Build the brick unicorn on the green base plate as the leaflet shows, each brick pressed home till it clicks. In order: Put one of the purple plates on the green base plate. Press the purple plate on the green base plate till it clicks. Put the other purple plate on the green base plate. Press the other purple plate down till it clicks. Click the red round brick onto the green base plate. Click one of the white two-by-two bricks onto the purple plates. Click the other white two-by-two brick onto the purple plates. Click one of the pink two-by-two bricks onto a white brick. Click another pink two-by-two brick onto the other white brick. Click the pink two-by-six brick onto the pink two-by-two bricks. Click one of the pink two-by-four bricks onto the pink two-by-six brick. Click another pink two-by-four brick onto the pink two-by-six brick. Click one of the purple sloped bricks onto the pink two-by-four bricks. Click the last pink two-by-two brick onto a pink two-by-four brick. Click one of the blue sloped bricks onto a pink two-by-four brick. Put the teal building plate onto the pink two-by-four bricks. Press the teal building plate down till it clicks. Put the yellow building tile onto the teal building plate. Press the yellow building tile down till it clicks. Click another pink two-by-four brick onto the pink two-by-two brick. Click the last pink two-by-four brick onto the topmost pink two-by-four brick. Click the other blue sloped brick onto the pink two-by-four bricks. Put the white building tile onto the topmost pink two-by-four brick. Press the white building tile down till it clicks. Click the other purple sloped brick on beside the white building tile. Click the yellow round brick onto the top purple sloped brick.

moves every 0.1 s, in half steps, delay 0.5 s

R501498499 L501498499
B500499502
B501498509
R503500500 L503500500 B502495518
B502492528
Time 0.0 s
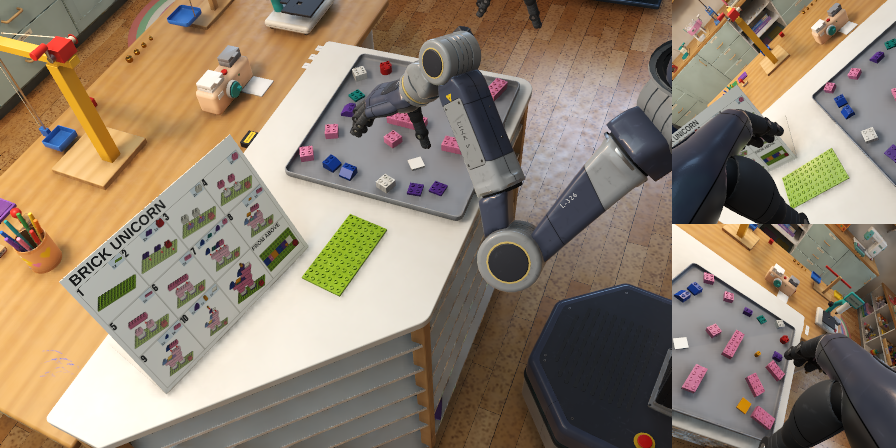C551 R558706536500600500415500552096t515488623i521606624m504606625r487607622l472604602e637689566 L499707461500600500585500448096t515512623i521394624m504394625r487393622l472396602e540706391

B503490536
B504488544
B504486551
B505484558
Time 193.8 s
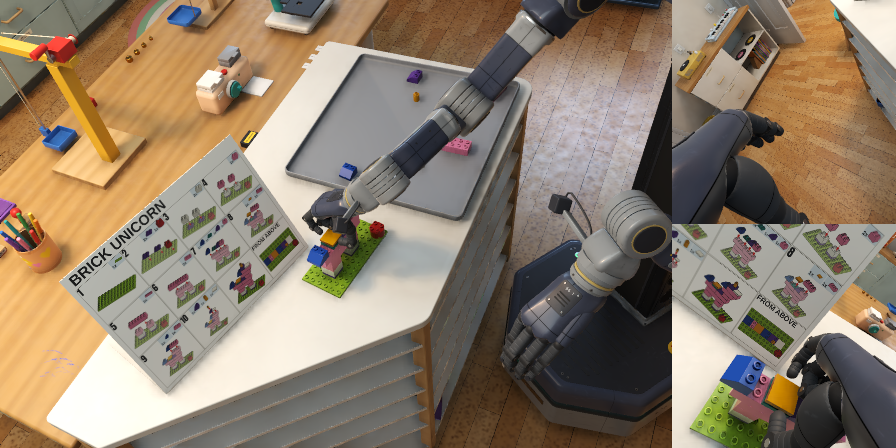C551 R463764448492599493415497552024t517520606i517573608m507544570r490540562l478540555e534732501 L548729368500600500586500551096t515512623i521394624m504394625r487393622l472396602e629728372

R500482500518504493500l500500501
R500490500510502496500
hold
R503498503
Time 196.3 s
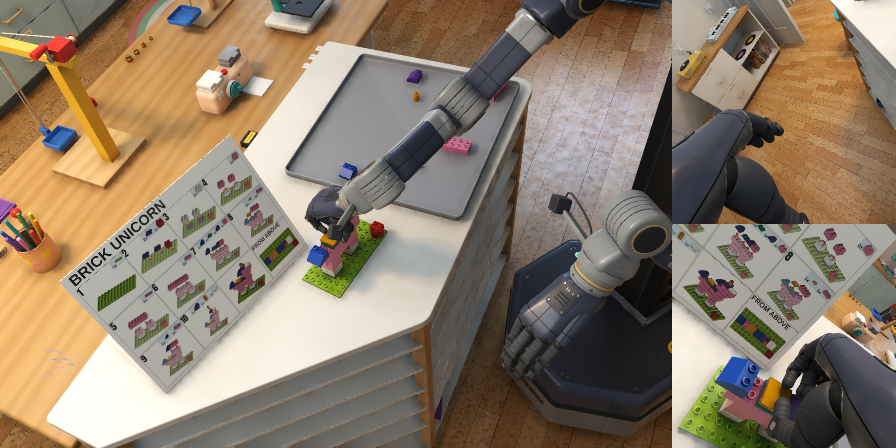C551 R463761448496600503416495553003t518533606i518560608m506543574r490540566l479539560e531728497 L548729368500600500586500551096t515512623i521394624m504394625r487393622l472396602e629728372

R501514501t500503500i500499500
R503518503t500504500
R503522503
R503524503501500499500t500500499i500498499m500500499
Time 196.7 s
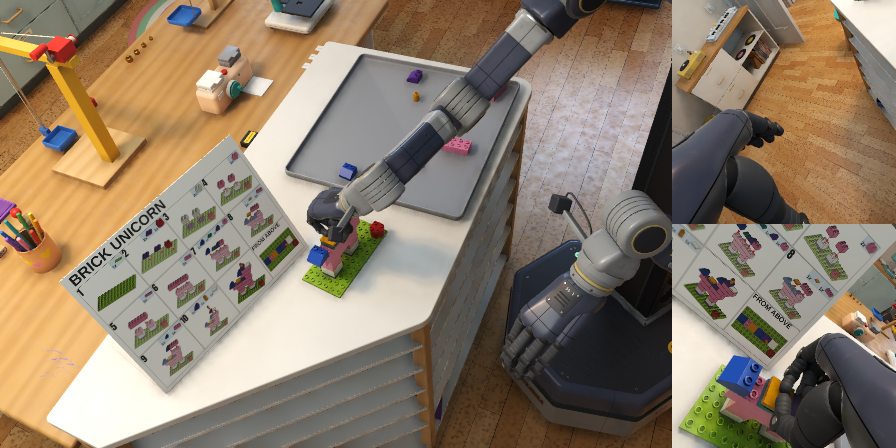C551 R463762448495600503416495553000t518538606i519553608m506543574r490540566l479539560e531728497 L548729368500600500586500551096t515512623i521394624m504394625r487393622l472396602e629728372

R503524503t501502498i501496498m500500498r500500498l500501498
R503524503t501505497i501494497m500500497r500500497l501500497
Rm500500497r500500497l501501497
Rt501505499m500500497r500500497l501501497
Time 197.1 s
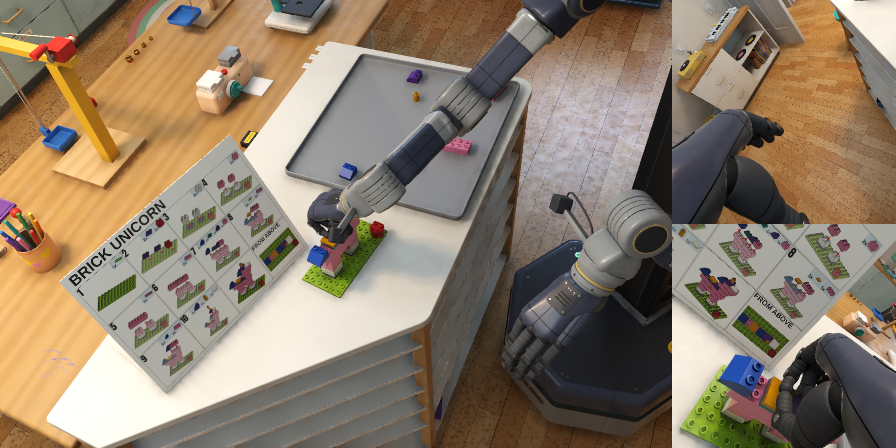C551 R462763448495600502416494553000t517541606i519552608m506543574r490540566l479539560e531728497 L548729368500600500586500552096t515512623i521394624m504394625r487393622l472396602e629728372

Rm500500497r500500497
R503518506
R503510506m500500497r500500497l500500498
R504504504
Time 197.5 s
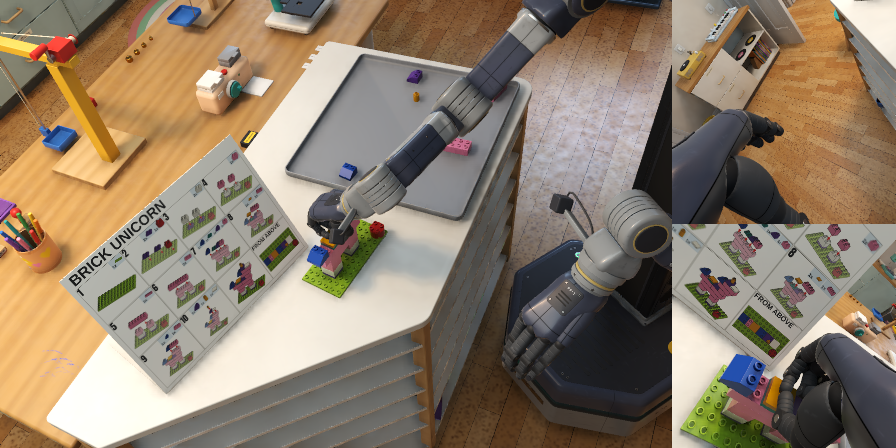C551 R462764448494600502416494553000t517540604i520551605m506543572r490540564l479539557e532728497 L548729369500600500586500551096t515512623i521394624m504394625r487393622l472396602e629728372

R503498503m500500497r500501497l500500498
R503490503m500500497l500501498
R503478503m500500497
R503468503m500501498r500501499l500501499
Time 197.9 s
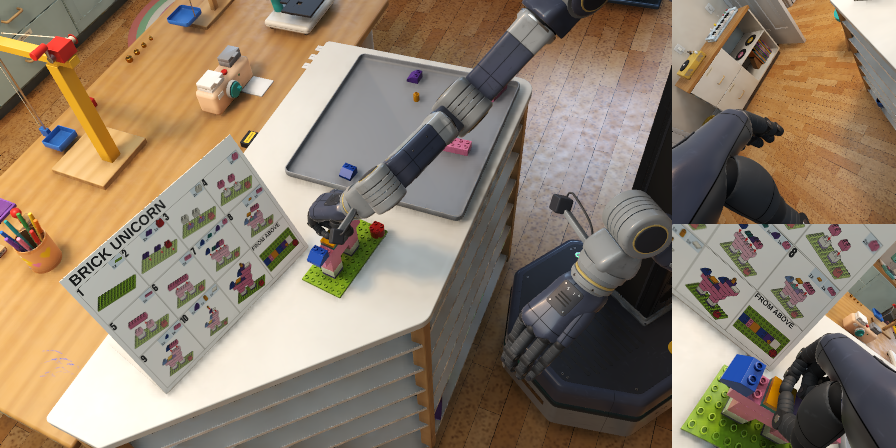C551 R462764448494600502416494553000t517540604i520551606m507543569r490540561l479540555e532728497 L548729368500600500586500551096t515512623i521394624m504394625r487393622l472396602e629728372

R503468503l500501499
R501478504m500501499r499501499
R500490503r499501499
Rr499501499
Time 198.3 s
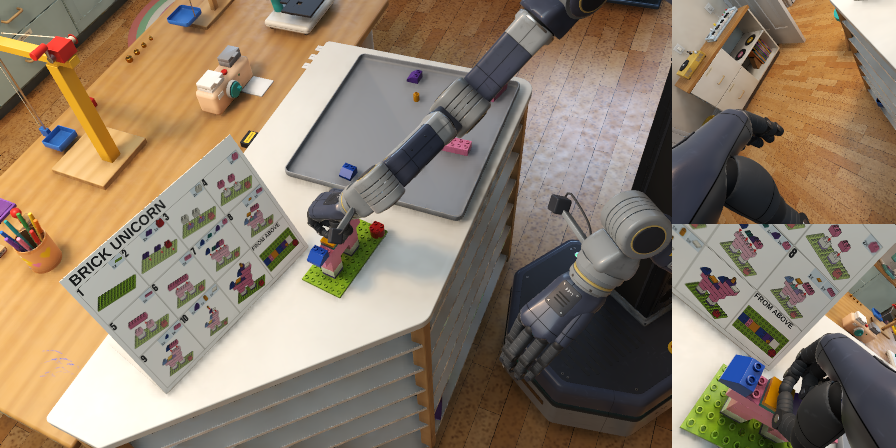C551 R463762448496600503415495553000t517540605i520551607m507544565r490541557l479541552e531728497 L548729368500600500586500551096t515512623i521394624m504394625r487393622l472396602e629728372

Rr500501499
Rt501501500i500498500r500501499
Rt501500501i500500501
Rt501494507i498512512m499496509r500501500
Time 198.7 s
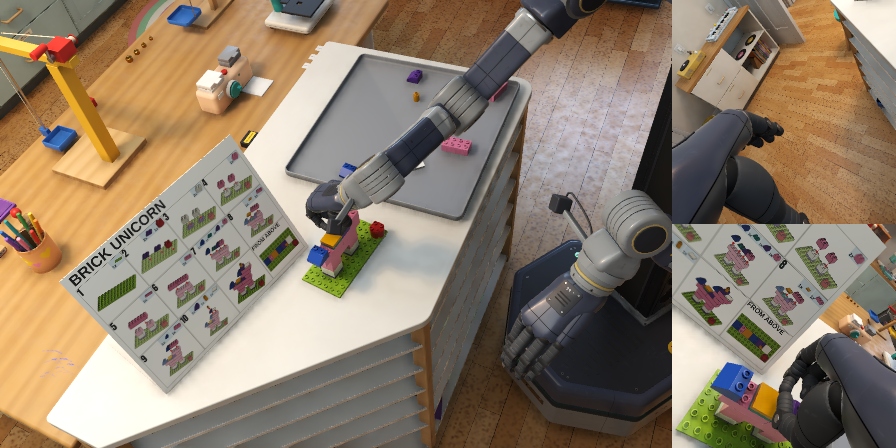C551 R463757448495600503416495553000t517540605i520551607m507545563r490542556l478542551e530727497 L548729368500600500586500552096t515512623i521394624m504394625r487393622l472396602e629728372

Rt498475517i499531519m498505538r500499502l500499501
Rt497460517i502545514m499539558r500498506
Rt499461509i506539504m498564548r500499506l501498504
Rt500473500m501554521r500499504l501498507
Rt500487498m503525503r500500502
Rt499494498i501503499m502508499r500500502
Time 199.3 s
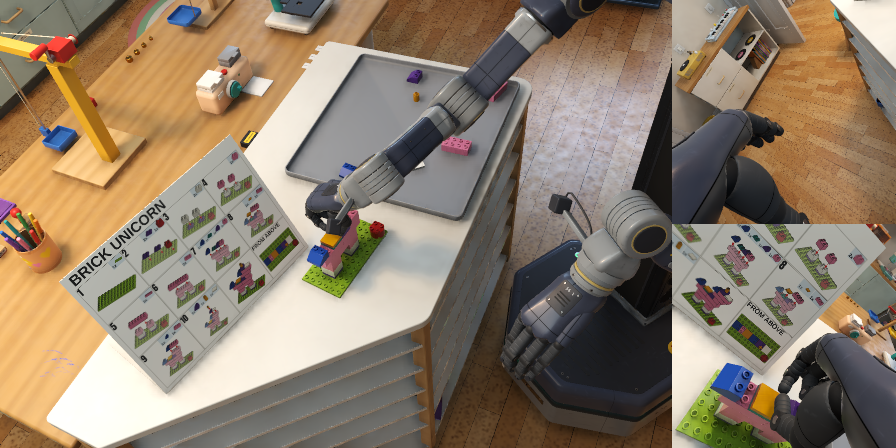C551 R463757448496600503416495553000t518536611i518558616m506541569r490543556l478542551e530726497 L548729368500600500586500551096t515512623i521394624m504394625r487393622l472396602e629728372

Rr500500502l500500502
Rr500500502
Rr500500502e513506484
R501498501e525514474
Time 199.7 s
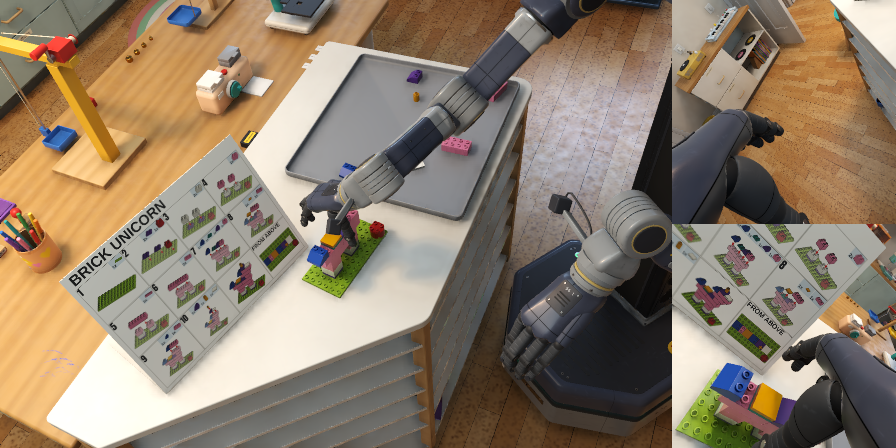C551 R463757448496600503416495553096t516491624i523604625m505601626r490541562l479539557e530726497 L548729368500600500586500551096t515512623i521394624m504394625r487393622l472396602e629728372

Rr500499501e529516470
Re529514470
Re529510470
Re528506468
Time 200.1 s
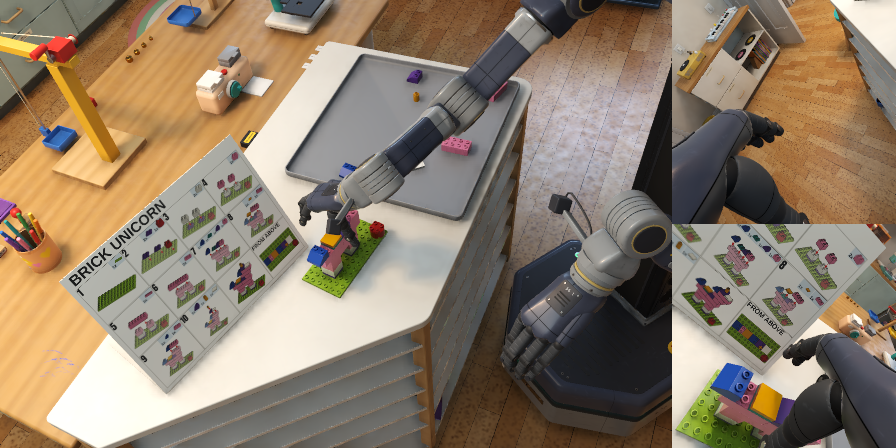C551 R463757448495600503416495553096t515487623i524606624m507606625r490541565l478539559e530726497 L548729368500600500586500551096t515512623i521394624m504394625r487393622l472396602e629728372

Re528504468
Re528504468
Re526500467
Re528498466
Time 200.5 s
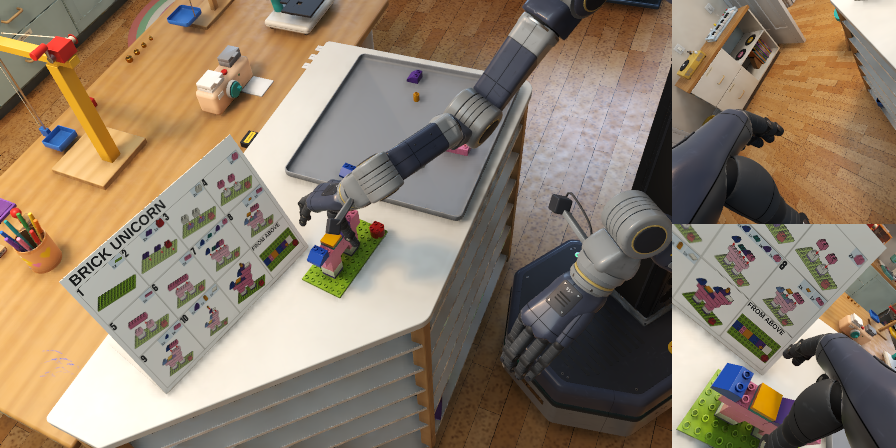C551 R463757448496600503416495553096t515487623i524606624m507606625r490540566l478539559e536730491 L548729368500600500586500552096t515512623i521394624m504394625r487393622l472396602e629728372

Re528494466
Re526492467
Re524490467
R509498511t500512502i500488501m500491500e524498478
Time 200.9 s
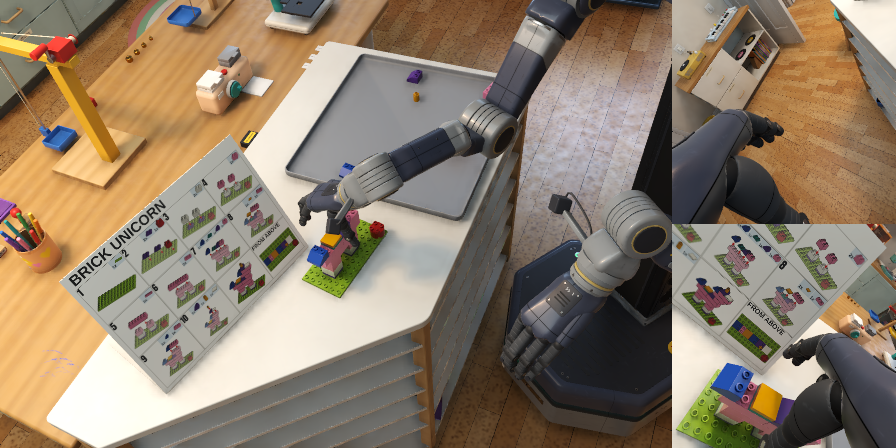C551 R463757448496600503415495553096t515487623i524606624m507606625r490540566l478539559e543731484 L548729368500600500586500551096t515512623i521394624m504394625r487393622l472396602e629728372

R523494525t500515502i500486501m500488500e524514498
R539492543501498499500i500494500m500488500e533528509
R550490557503496497500i500497500m500495500e540536519
R559490568504496496500t500505500i500497500m500496500
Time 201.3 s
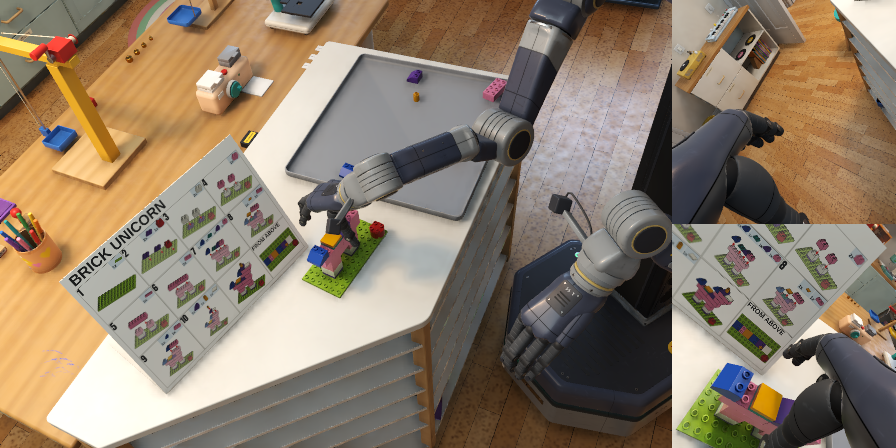C551 R463757448496600503415495553096t515487623i524606624m507606625r490540566l478539559e549731477 L548729368500600500586500551096t515512623i521394624m504394625r487393622l472396602e629728372

R566492575504496496500t500513498i500484500m500486500
R569494578504496496500t500503498i500494500m500494500
R570496580504496496500t500494499i500504500m500504500
R570498580503496494500m500508500
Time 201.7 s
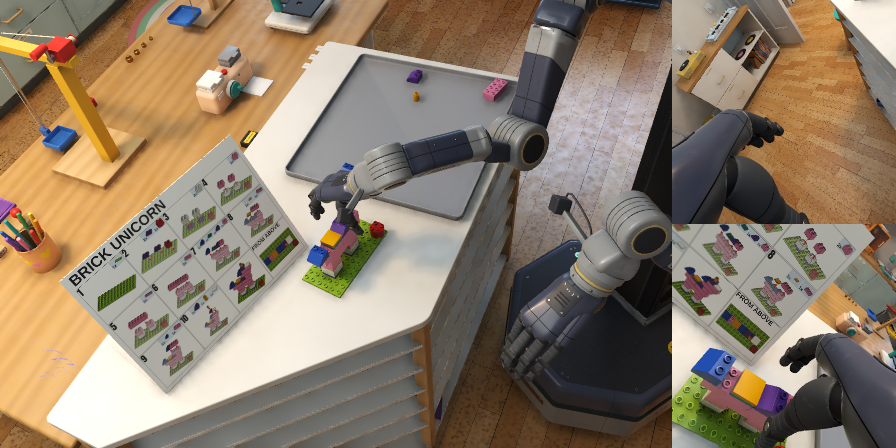C551 R469756455496600504415495552077t515501625i524594625m507593625r490540566l478539559e556734476 L548729368500600500586500551096t515512623i521394624m504394625r487393622l472396602e629728372

R570498580503496494500
R572500578504496496500
R572502578506498494500
R570504580506498494500
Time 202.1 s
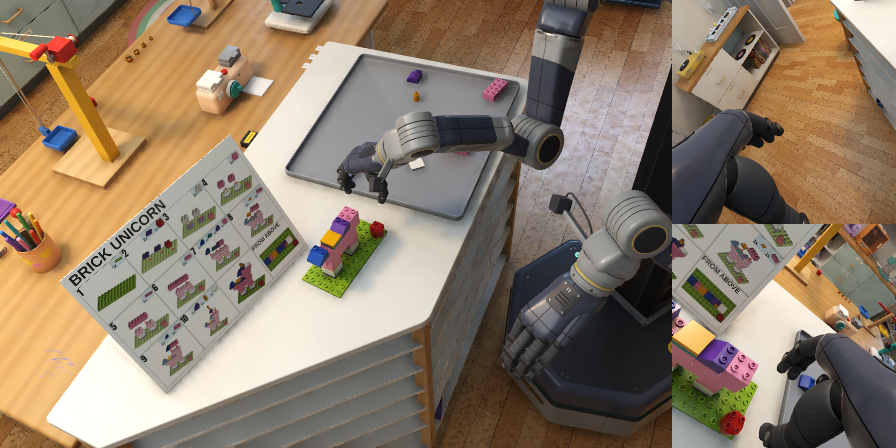C551 R483754471498600506413495549059t515510625i524584625m507584625r490540566l478539559e565743485 L548729368500600500586500551096t515512623i521394624m504394625r487393622l472396602e629728372

R570508580503496494500
R570514580503496494500
R569520578504496496500
R568530574504496496500
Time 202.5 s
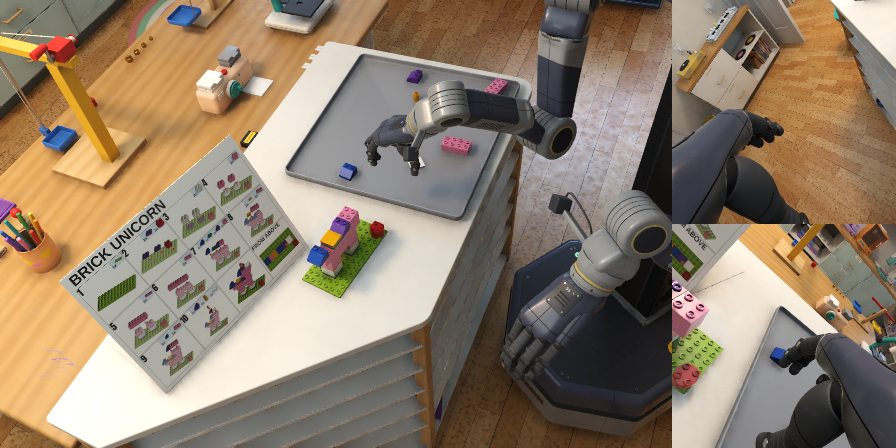C551 R498754488501600509412496547074t515502624i524591625m507591625r490540566l478539559e575751498 L548729368500600500586500551096t515512623i521394624m504394625r487393622l472396602e629728372

R565540571504496496500
R556546563504496496500
R549546553
R537540542503498497500
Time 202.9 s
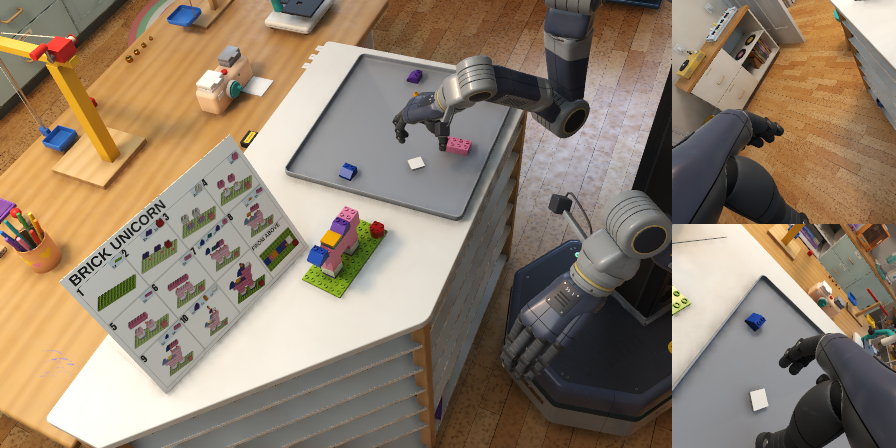C551 R514756505504599512410498544074t515502624i524591625m507591625r490540566l478539559e586754517 L548729368500600500586500551096t515512623i521394624m504394625r487393622l472396602e629728372

R527532532
R519520521
R510508510
hold
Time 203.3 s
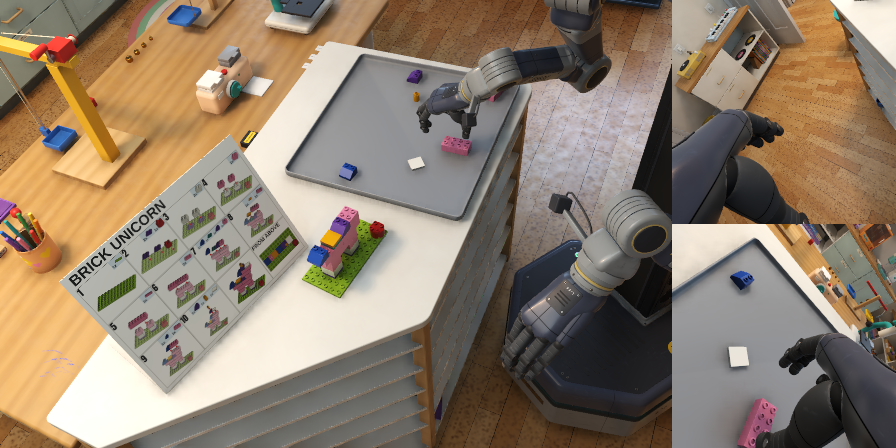C551 R526765520506599515409499541074t515502624i524591625m507591625r490540566l478539559e602748544 L548729369500600500586500551096t515512623i521394624m504394625r487393622l472396602e629728372

hold
R500520500
R500540500t500504500i500496500m500496500
R500548500t500507500i500498500m500497500
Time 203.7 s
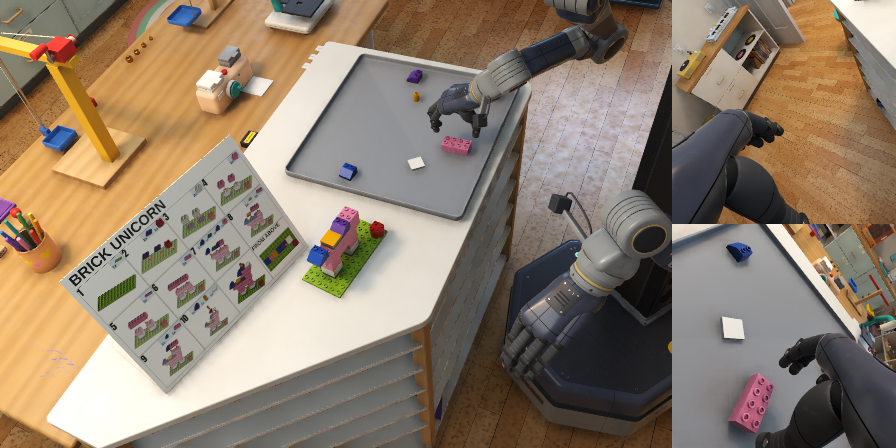C551 R532771526507598516409500541074t515502624i524591625m507591625r490540566l478539559e612739556 L548729369500600500586500551096t515512623i521394624m504394625r487393622l472396602e629728372

R500544500t500503500i500498500m500497500
R501526501i500499500
hold
R501500501
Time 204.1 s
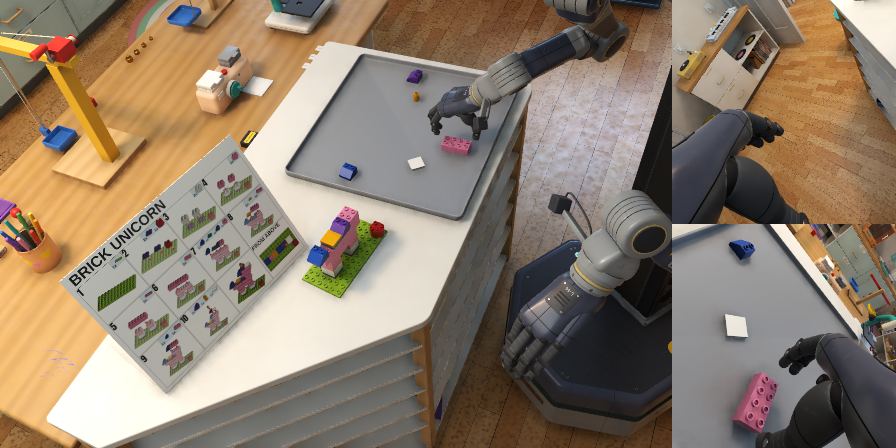C551 R532774526507598516409500541074t515502624i524591625m507591625r490540566l478539559e612738556 L548729368500600500586500551096t515512623i521394624m504394625r487393622l472396602e629728372

Rt500505500i500496500m500496500
Rt500506500i500495500m500495500
Ri500495500m500495500
Rt500502500i500499500m500499500
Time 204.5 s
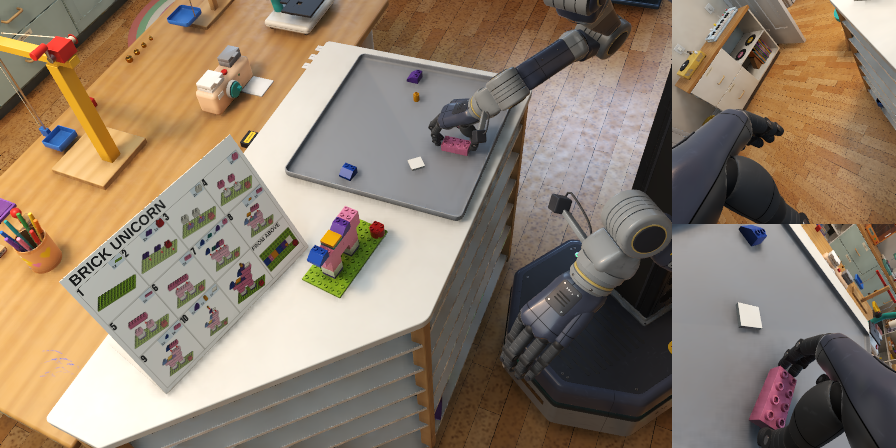C551 R532781526507598516409500541066t515507624i523588625m506588625r490540566l478539559e613737557 L548729369500600500586500551096t515512623i521394624m504394625r487393622l472396602e629728372

Rt501510500i500497500m500496499r500500499l501500499
Rt501519499i500493500m500492499r500500497l501500497
Rt501524497i499490499m500489498
Rt501522497i499489499r500500497l501500497
Rt501522497i499488499m499488498r500500497
Rl500500498
Rr500500497l500500498
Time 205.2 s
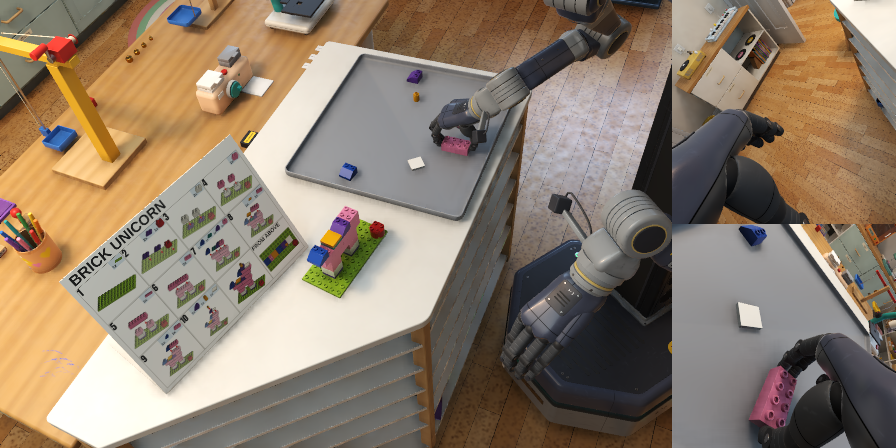C551 R532781526507598516409500541060t515509624i524585625m506585625r490540566l479539559e613737557 L548729369500600500586500551096t515512623i521394624m504394625r487393622l472396602e629728372

R501496501
R501476501500498500500r500501497l500501498
R500454500500494500500
R499434496500484500500e492502503
R493420490500470500500r500501499l500501499e483506503
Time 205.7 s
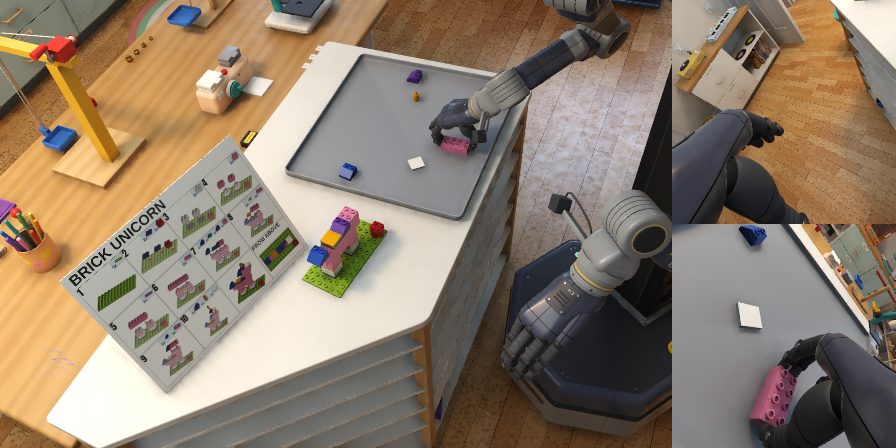C551 R532781526507598516409500541058t515511625i524584625m506584625r490540561l479539555e613737557 L548729369500600500586500551096t515512623i521394624m504394625r487393622l472396602e629728372

R476420473500462500500e463530478
R457426453500458500500e435558437
R445438439500458500500r499501499l500501499e421570401
R438450432500458500500e419564371
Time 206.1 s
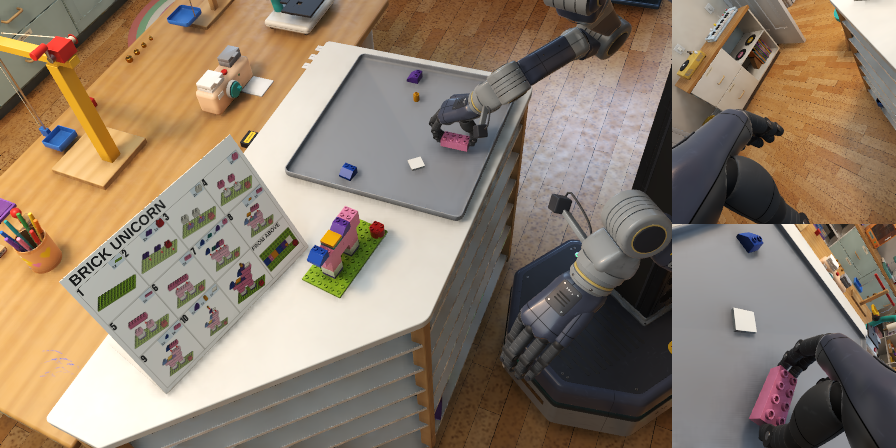C551 R531776526506598516408499539058t515511625i523584625m506584625r490541558l479540553e613737557 L548729369500600500586500551096t515512623i521394624m504394625r487393622l472396602e629728372

R434464427500456500500
R432476426500456500500
R431484425501456501500
R431490425500456503500
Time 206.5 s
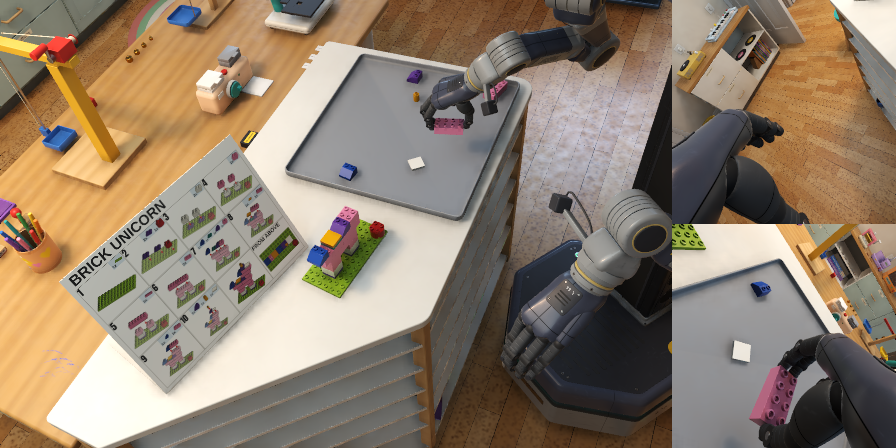C551 R527761521503598517402499517058t515511625i523584625m506584625r490541557l478541552e605744552 L548729369500600500586500551096t515512623i521394624m504394625r487393622l472396602e629728372

R428494425499456501500
R428496425499458501500
R428498425500458503500
R428498425500456503500
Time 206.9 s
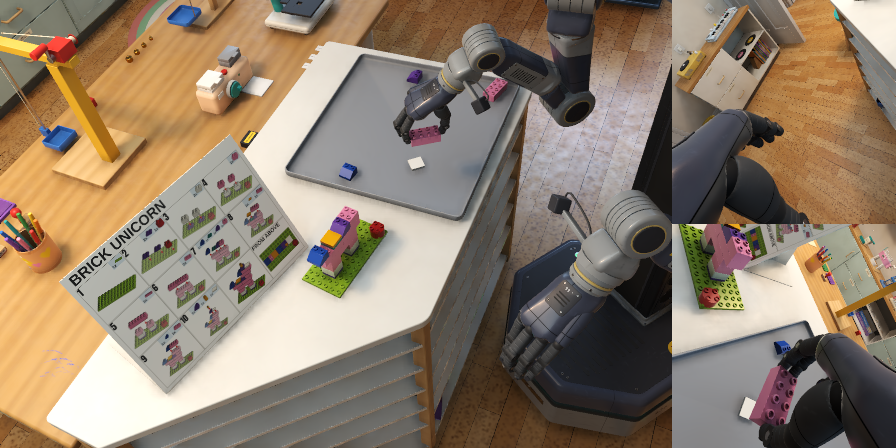C551 R511751504497599517402500481058t515511625i523584625m506584625r490542556l478542551e589754521 L548729368500600500586500551096t515512623i521394624m504394625r487393622l472396602e629728372

R430496426499456501500
R431496427499458501500
R438498434499464501500
R450502446499470501500e454468475
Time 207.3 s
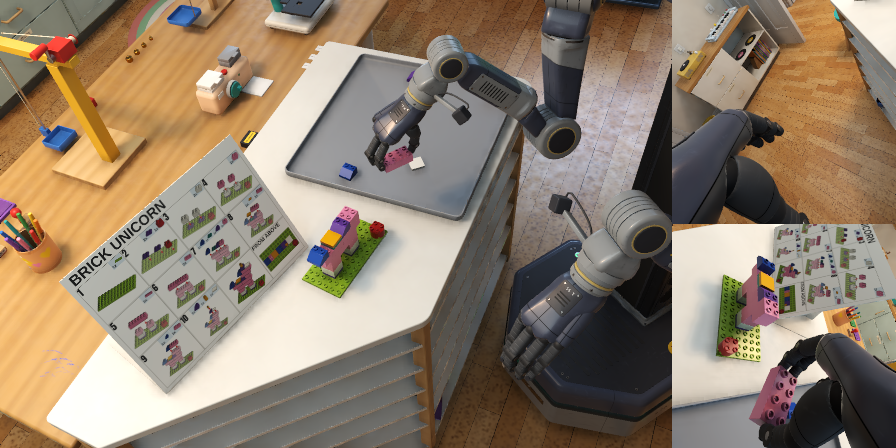C551 R495750486492599515413501451058t515511625i523584625m506584625r490542556l478542551e576751497 L548729368500600500586500552096t515512623i521394624m504394625r487393622l472396602e629728372

R470514468499480501500e479482488
R487524487500490503500
R497520497
hold
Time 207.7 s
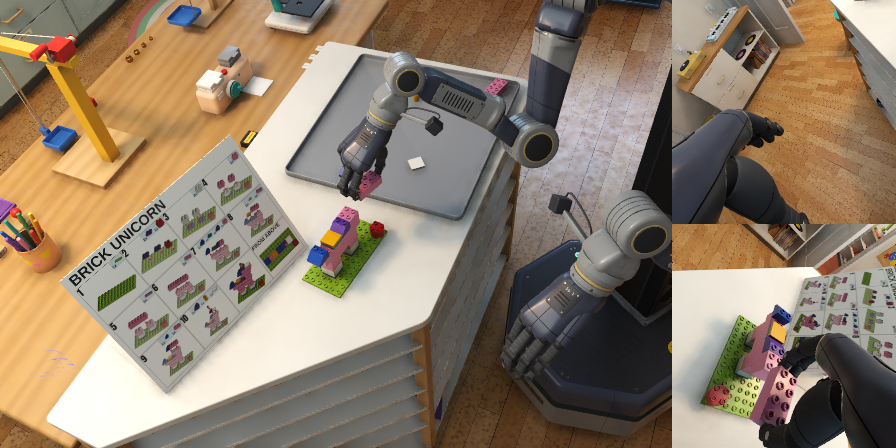C551 R479749470488599511434500425058t515511625i523584625m506584625r490542556l478542551e562743486 L548729368500600500586500552096t515512623i521394624m504394625r487393622l472396602e629728372

hold
hold
R500500503
R500502503501502501500
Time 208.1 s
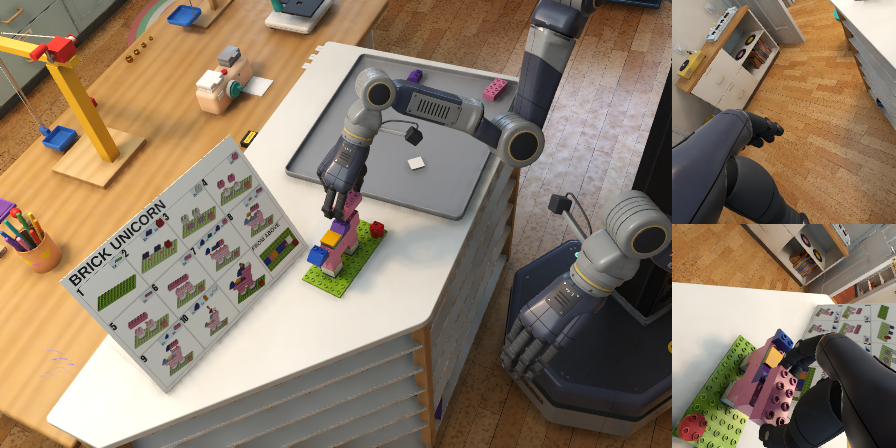C551 R472752461486599509446500416058t515511625i523584625m506584625r490542556l478542551e556739483 L548729368500600500586500552096t515512623i521394624m504394625r487393622l472396602e629728372

R500504503
R501506501
R503506503
R503506503
hold
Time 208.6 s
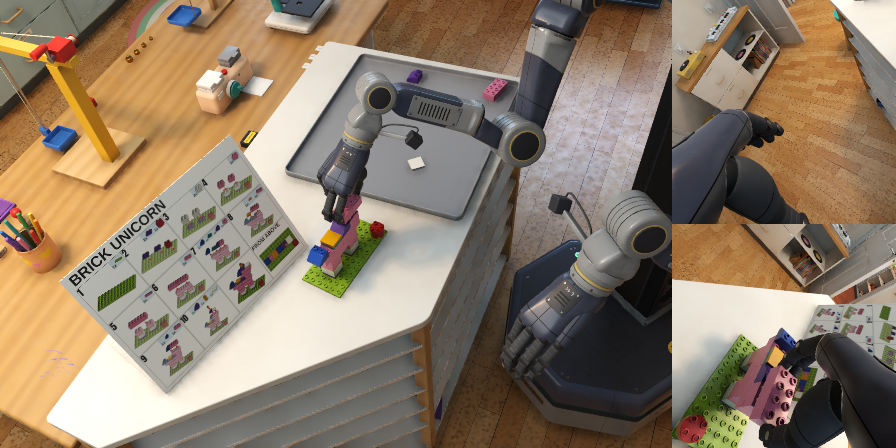C551 R471753461485598509447500415058t515511625i523584625m506584625r490542556l478542551e557739483 L548729368500600500586500551096t515512623i521394624m504394625r487393622l472396602e629728372

R501502501501500499500
hold
hold
R501504501t502530494i499485499m500485497r500501500
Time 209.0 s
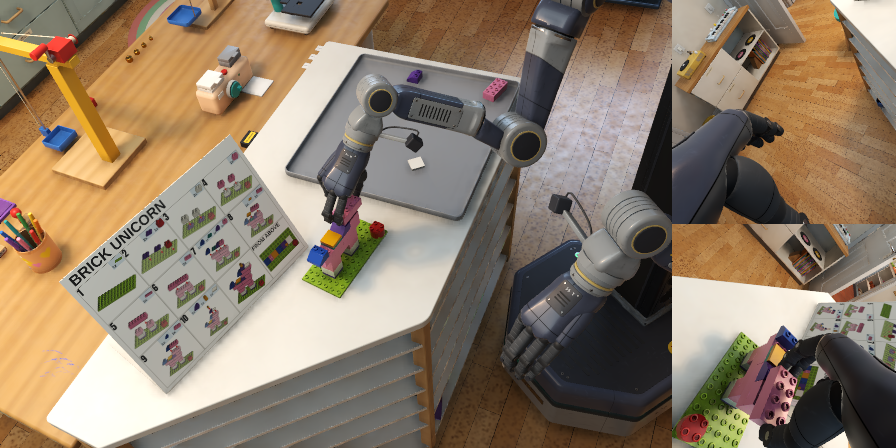C551 R471754461485598510446500416058t515511625i523584625m506584625r490542556l478542551e557740484 L548729368500600500586500551096t515512623i521394624m504394625r487393622l472396602e629728372

R500508503t502532493i499484498m500484496
R500512503m500484497
R501516501
R501520501
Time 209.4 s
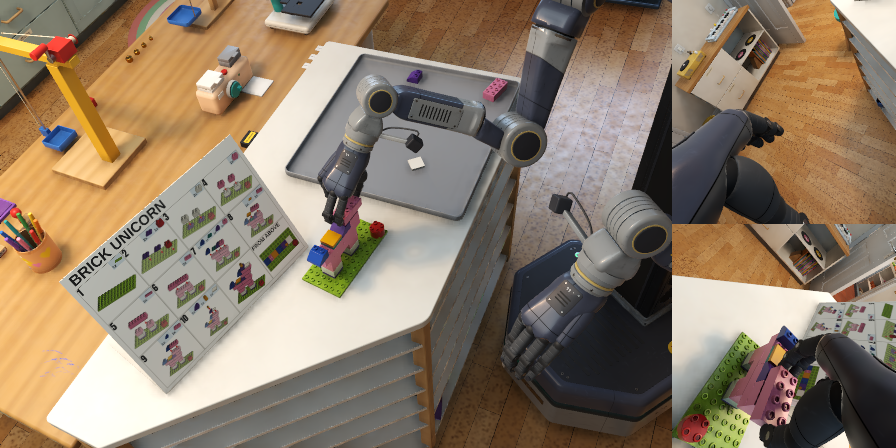C551 R471755461485598510446500416058t514511624i523584625m506584625r490542556l478542551e557740484 L548729368500600500586500551096t515512623i521394624m504394625r487393622l472396602e629728372

R501524504
R501526504
R501526504t504533493i499485499
hold
hold
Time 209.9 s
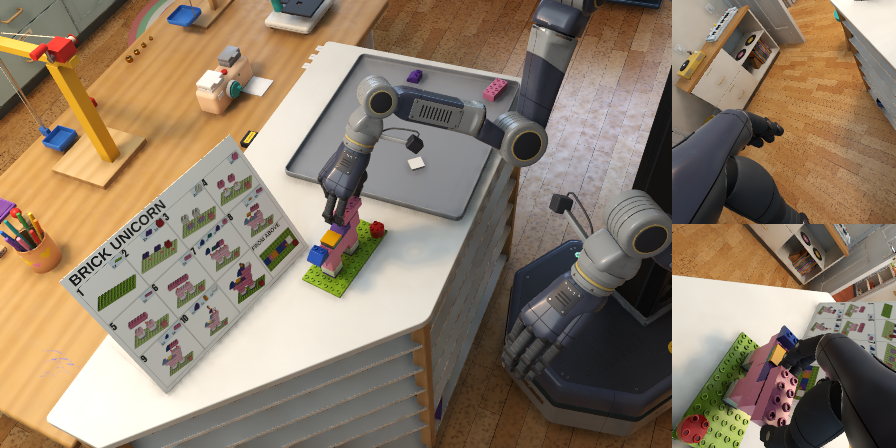C551 R471755461484598510446500416057t514511624i523583625m506584625r490543556l478542551e558740484 L548729368500600500586500552096t515512623i521394624m504394625r487393622l472396602e629728372

hold
R500512503t502517499i500492500m500492499
R501500504t500501500i500500501m500499500
R501498504t500499500i500501500m500501500
